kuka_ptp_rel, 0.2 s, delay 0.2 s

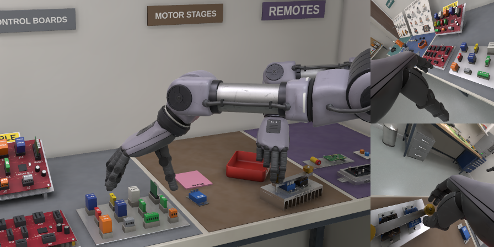R joints 2 22 80 59 -86 -96, 358 -333 943, -1 -1 -100, 2 100 -1, 35, tips 15 22 125, 23 72 125, 5 73 125, -11 40 66, -27 38 59. L joints 30 -17 54 157 49 -167, 623 -17 1036, 0 0 -100, -100 0 0, 96, tips 15 12 123, 26 -105 124, 5 -106 125, -16 -106 122, -40 -102 103. Torso joints 739. Base. Camera 386 926 1483, 16 -94 -32, -99 -17 2

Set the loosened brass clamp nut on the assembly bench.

R: PTP_REL {A1 -6.34, A2 -3.38, A3 5.61, A4 -13.95, A5 13.74, A6 26.38}
R: GRIP(35.2)
